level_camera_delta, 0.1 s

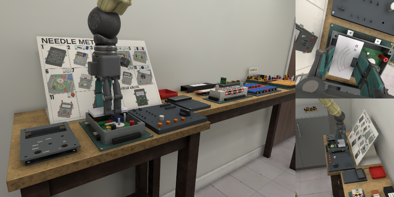R -117 168 541, 0 100 0, 54 0 -84, 58. Camera 219, 0 26 97, 100 -2 0

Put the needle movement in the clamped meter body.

R501502500500499500494
